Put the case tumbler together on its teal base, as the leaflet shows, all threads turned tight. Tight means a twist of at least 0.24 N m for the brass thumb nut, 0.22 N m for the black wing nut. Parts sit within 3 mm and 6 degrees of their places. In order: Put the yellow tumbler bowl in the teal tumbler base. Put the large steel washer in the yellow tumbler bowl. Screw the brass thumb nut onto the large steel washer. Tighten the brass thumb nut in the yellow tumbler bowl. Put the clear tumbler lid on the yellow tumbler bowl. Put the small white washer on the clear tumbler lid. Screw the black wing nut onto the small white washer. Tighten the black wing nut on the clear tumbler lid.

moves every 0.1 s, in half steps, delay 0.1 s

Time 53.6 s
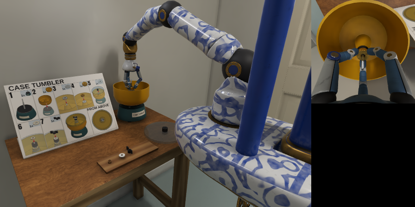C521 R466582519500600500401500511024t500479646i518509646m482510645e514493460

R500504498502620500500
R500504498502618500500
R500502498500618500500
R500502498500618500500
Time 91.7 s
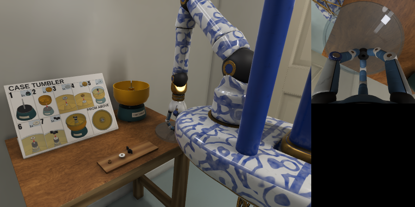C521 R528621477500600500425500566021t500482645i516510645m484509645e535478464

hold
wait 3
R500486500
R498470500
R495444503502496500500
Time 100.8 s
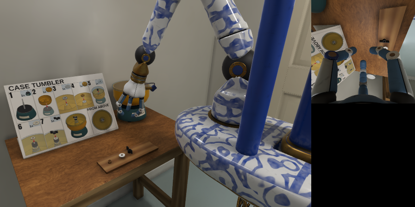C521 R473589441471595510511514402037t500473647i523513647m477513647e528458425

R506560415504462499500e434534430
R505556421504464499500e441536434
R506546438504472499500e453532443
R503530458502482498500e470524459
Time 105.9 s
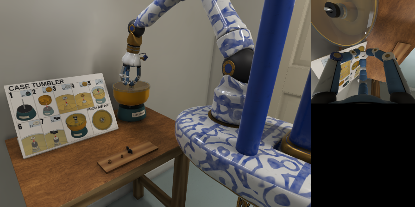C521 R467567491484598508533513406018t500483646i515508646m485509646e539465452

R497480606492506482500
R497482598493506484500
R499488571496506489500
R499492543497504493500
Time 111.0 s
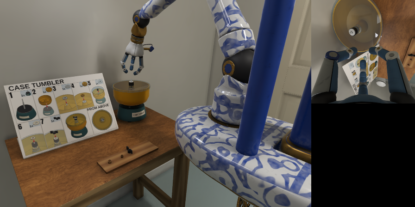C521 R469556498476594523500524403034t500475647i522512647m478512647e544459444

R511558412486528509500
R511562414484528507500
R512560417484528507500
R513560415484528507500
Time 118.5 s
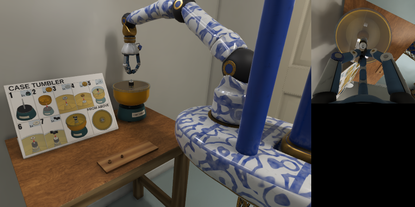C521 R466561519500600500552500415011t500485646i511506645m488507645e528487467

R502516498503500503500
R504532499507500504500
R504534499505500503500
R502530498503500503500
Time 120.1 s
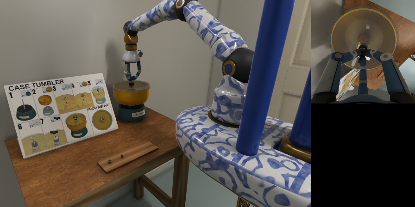C521 R466570519498600504552505415011t500485646i511506645m488507645e530486468

R498508498500514500500t500508496m502495498
R498506498500534500500
R497506497500570500500t500509496i497496498m503494498
R497504497500600500500t500510495i495496497m503492497
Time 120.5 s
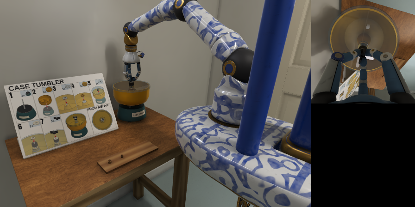C521 R466571519498600505535505407011t500485646i511504646m489507645e529486467

R496504499500614500500t500511495m503491497
R496504499500618500500m502491497
R496504499500620498500i495497498
R496504501500618500500
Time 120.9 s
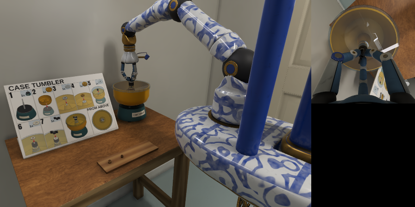C521 R466571519502600504454505411010t500485646i511504645m489507645e524487464

R496504501502618500500
R498504502502618500500
R498504502500620500500
R497504503500618500500
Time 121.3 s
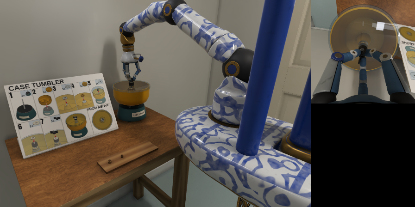C521 R465571519505600501403505478010t500485646i510505645m488506645e519490462

R499504504500618500500
R500504502502618500500
R502504502502618500500
R502504502500618502500
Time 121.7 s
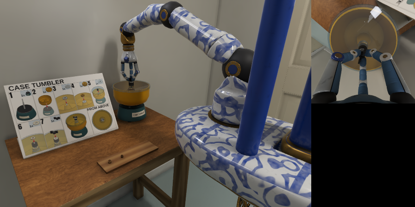C521 R465571519504600497420505560010t500485646i510505645m488506645e516493462

R502504500500618502500
R504504501502620500500
R504504499502620500500
R504502499500618500500
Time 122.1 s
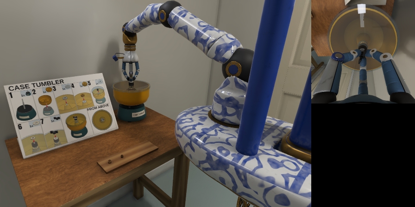C521 R465571520500600496495504600010t500486646i510506646m488507645e515492461

R504504499500620500500
R503504497502620500500
R503502495502620500500
R503504495500618500500
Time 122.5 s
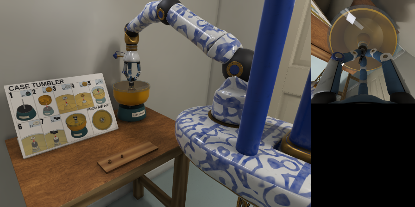C521 R466571520496600497573505568010t500486646i511506646m489507645e513490457

R501504494500618500500
R501502494502620500500
R501502494502620500500
R499502494500612500500
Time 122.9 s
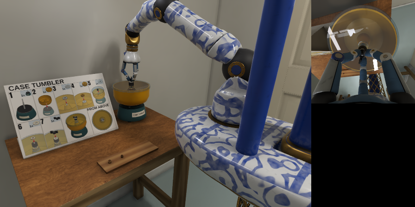C521 R466571520495600501599505488010t500486646i511505646m489507645e510488452

R499502494500570500500
R499502496500526500500
hold
hold
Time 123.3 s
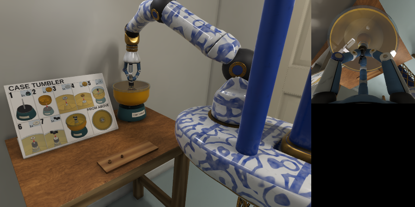C521 R467571519496600503585505448010t500485646i511505646m489507645e507488449

R499496496t500508496i497497498m502495498
R499488496500492498500t500503499i499499500m501498500
R499472496500450498500t500499500i501500500m499500500
R498460498503406497500i501500500m499500500e514484503
R500470500503384497500t500498500i501500499m498501500
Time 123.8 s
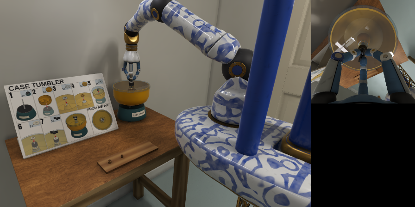C521 R466569519496600503592504461013t500485647i513507647m489507645e508487449

R496490501503380497500t500497500i502500499m497502500
R498500502501378496500t500497500i504502500
R498498500501378494500i504503500m497502501
R498498500503380495500m497501501
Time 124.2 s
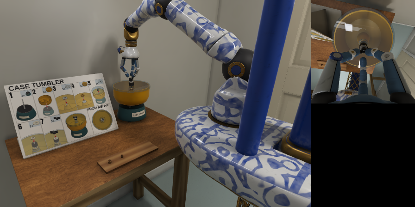C521 R466565519496600502589502546017t500482646i514507646m487508645e512485451

R498500500501380496500t500499500
R498500500501380496500
R498500500501380496500
R498500500501380496500
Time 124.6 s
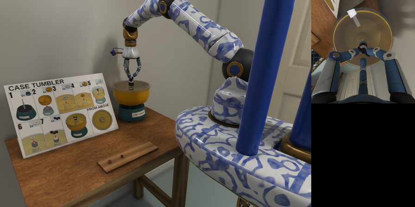C521 R465565519498600502519498598022t500481646i517509646m484509646e515485455

R498500500498380498500
R498500502498380498500
R498500500501380496500
R498500498501382496500
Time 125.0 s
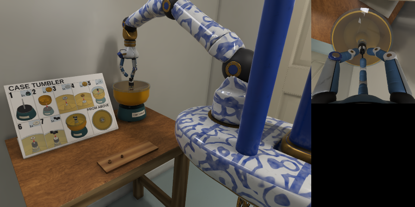C521 R465565519498600501435498576022t500480646i517509646m484509646e518485458

R496498499498380498500
R498500502498378498500
R498500500500380498500
R498498498500382498500
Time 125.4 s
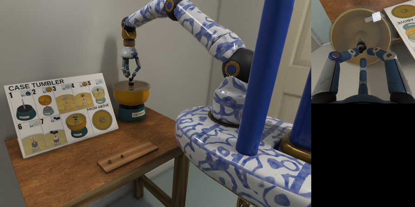C521 R464565519499600501400499496022t500480646i517509646m484509646e521486461

R496498499498380498500
R496500501498378498500
R498500502498384498500
R498500498498408500500
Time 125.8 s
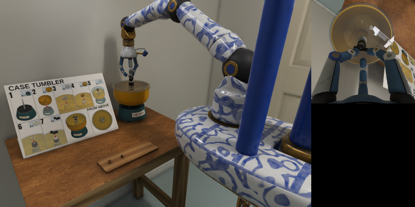C521 R464565518500600500440500420022t500480646i517509646m484509646e523488464

R500502498500436500500
R500514500500466500500
R500524500500498500500
R499524504500550500500
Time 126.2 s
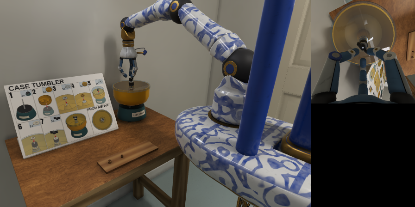C521 R464566518500600500487500401022t500480646i517509646m484509646e524489466

R498514508502596500500
R500506510502616500500
R502502509500620500500
R505502507500620500500m499501501
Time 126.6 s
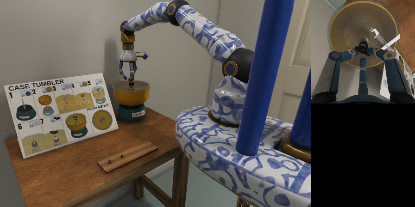C521 R463570519500600500443500418023t500480646i518509646m484509646e522491466

R507502506502620500500i499501501
R509500504502620500500
R510500502502620500500i499500500
R510500500502622500500t500499501
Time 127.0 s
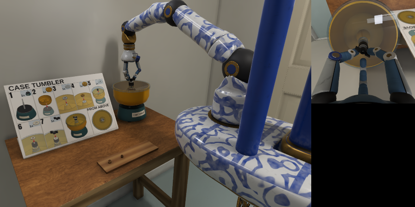C521 R465570521500600500400500503023t500481646i517510647m483510647e519491464

R511500498502620500500
R509500496502620502500
R508500493502620502500
R506500493500620500500
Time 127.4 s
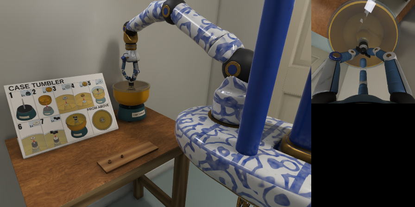C521 R467570521500600500441500581023t500481647i517510647m483510647e518489461

R506500491500620500500t500498501
R502500490502622500500
R500498490502622500500
R500500490502620500500e477498476
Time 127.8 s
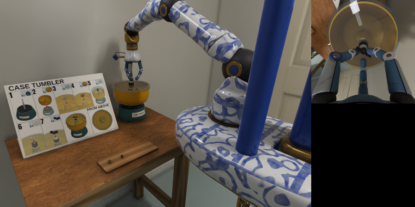C521 R468570520500600500526500597023t500481647i517510647m483510647e515487457

R498500489502620500500
R496500491502620500500t500499500
R495500493500612500500
R497500495500570500500
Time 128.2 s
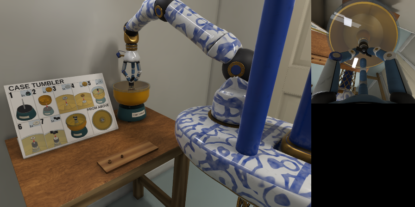C521 R468570518500600500587500550024t500480647i518510647m483510647e510487452

R498500498
Rt500500499i497501499
hold
R500498500500492500500i496501499
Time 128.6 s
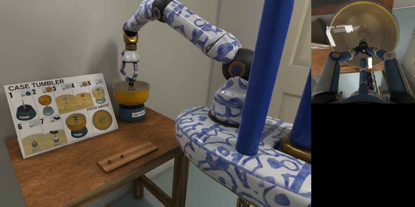C521 R467570517500600500600500510025t500480647i519509647m483510647e509488451

R503488503500450500500
R507478508498406500500
R508474510498384500500t500501500i497500499
R504478509498380500500i500499500
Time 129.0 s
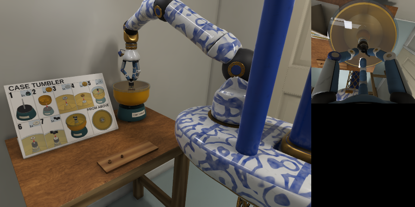C521 R468568518500600500590500544024t500480646i516511646m483510647e511487452

R501486504500380500500i501499501
R502494502500380500500i502499501
R500500500498382500500i501500500
R500502500498380500500
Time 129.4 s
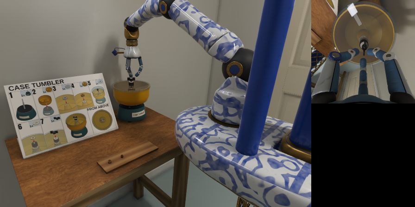C521 R468565519500600500522500598023t500480646i516510647m483510647e515485455

R498500498498380500500
R498498498498380500500
R500500500500382500500
R500502500500380500500
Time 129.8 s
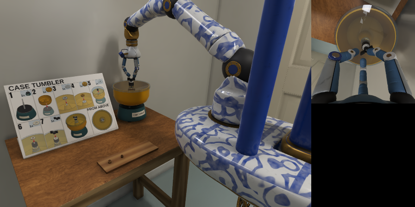C521 R468565519500600500438500578023t500480646i517510646m483510647e519484458

R500500498498378500500
R500500498498380500500
R500500498498380500500
R498500498500380500500
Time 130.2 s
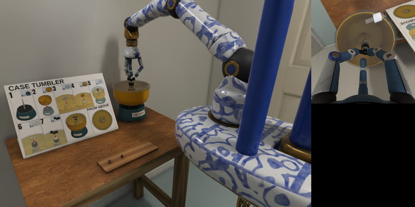C521 R468565518500600500400500500023t500480646i517510646m483510647e523484461

R498500498500382500500
R500500498498382498500
R500500498498380498500
R498502498500390500500
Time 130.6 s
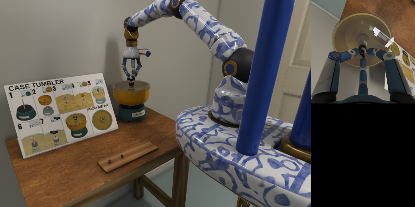C521 R468565518500600500437500422023t500480646i517510646m483510647e526485464

R500514498500430500500
R500524500500482500500
R496524499500546502500
R493516494500594502500
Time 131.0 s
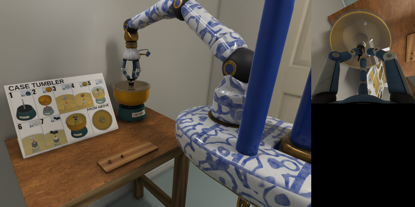C521 R468568518500600500483500401023t500480646i517510646m483510647e528486466

R491506494502616500500
R490502498502620500500
R490500500500622500500m499499499
R489500502500622500500t500501500
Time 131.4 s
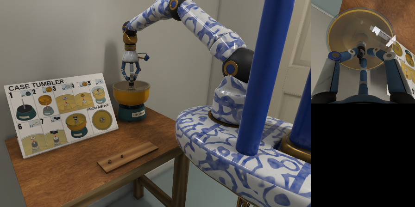C521 R466570517500600500419500442024t500480646i517510646m484511647e524486463

R491500502500620500500m499498500
R493500505502622500500
R494500507502620500500
R494500509502620500500m499498500
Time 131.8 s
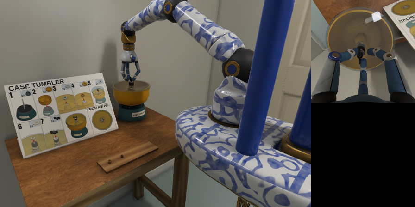C521 R464570518500600500404500528024t500480647i517510646m483511647e519488461

R498500510502622500500t500502500m500498500
R500500508502620500500
R502500509502620500500m500498500
R504500509502620500500
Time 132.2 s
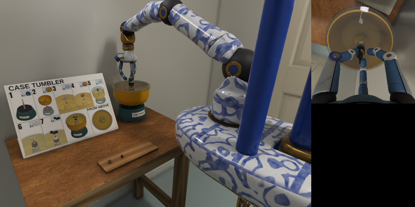C521 R463570520500600500461500592023t500481647i517510646m483511647e515490459

R507500508502620502500
R509500506502620502500m500497499
R509500504502620500500
R510502502500622500500
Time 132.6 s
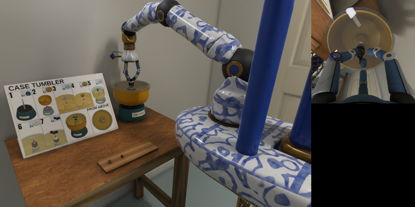C521 R465570521500600500548500588023t500481647i517510646m483510647e513492458

R509500498502620500500t500500499e483500484
R509500496502618500500e482498480
R507500495502620500500m499497500
R507500495502612500500
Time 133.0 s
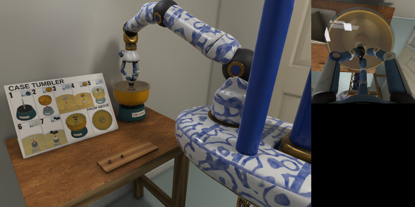C521 R467571522500600500599500517022t500481646i517510646m484510646e510492455

R505500495500572500500
hold
hold
hold
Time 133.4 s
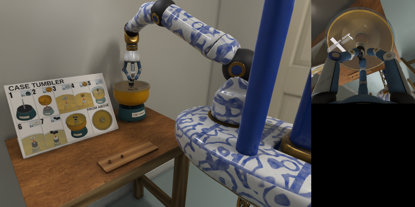C521 R468571521500600500593500464022t500480646i517510646m484509646e508491453

R495488503500450498500t500500501m498499501
R492478507500400500500
R491474504498382500500
R493478503498380500500m500501500
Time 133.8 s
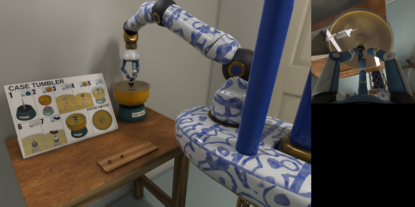C521 R467568521500600500600500499023t500480647i517510646m482508647e509491454

R494486501498378500500
R498494498498380500500
R499498496500382500500m501501499
R499500496498380500500
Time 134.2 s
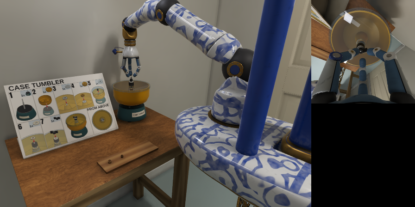C521 R466565521500600500563500578023t500480647i517510646m482509647e512490457

R499502496498380500500m500501500
R498502498498380500500
R499498496498380500500
R499498496498380500500
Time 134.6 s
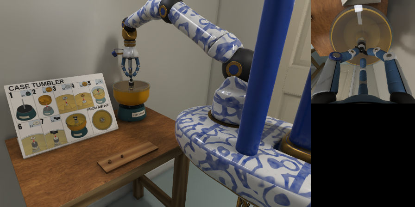C521 R465566520500600500479500598023t500480647i517510646m483510646e515488458

R500500498498380500500
R499500496498380500500
R499500496498382500500
R499500496498380500500
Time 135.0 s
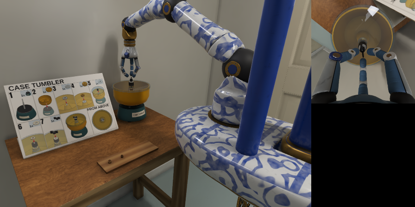C521 R465565520500600500410500544023t500480647i517510646m483510647e519487461

R499500496498380500500
R499500496500380500500
R499500496500380500500
R498500498498380500500
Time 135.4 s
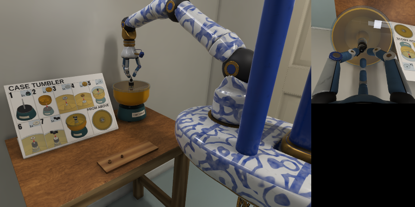C521 R465565519500600500409500458023t500480647i517510646m483510647e522487463

R498500498498380500500
R499500496498378500500
R499500496500380500500
R499500496500386500500
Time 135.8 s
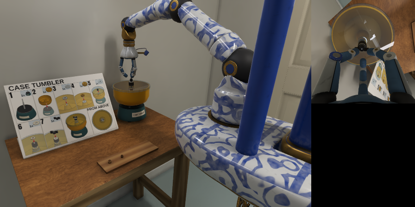C521 R465565518500600500476500403023t500480647i517510646m483510647e525487465

R500500498500414500500
R500502498500448500500
R500512498500476500500
R498524500500502500500
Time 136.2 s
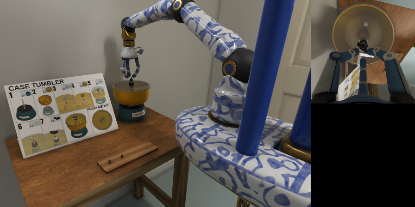C521 R464566517500600500539500408023t500480647i517510646m483510647e527488467

R497524503500550500500
R494516507500594500500
R496506507502616500500
R496502507502620500500
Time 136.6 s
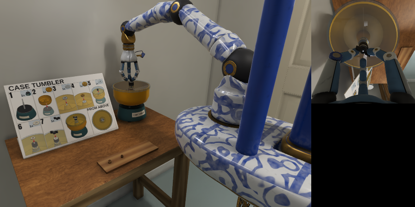C521 R464570518500600500508500400024t500481647i517510646m483510647e525490467

R500500510502622500500t500500499
R502500511500620500500
R504500509500620502500
R507500508502620500500
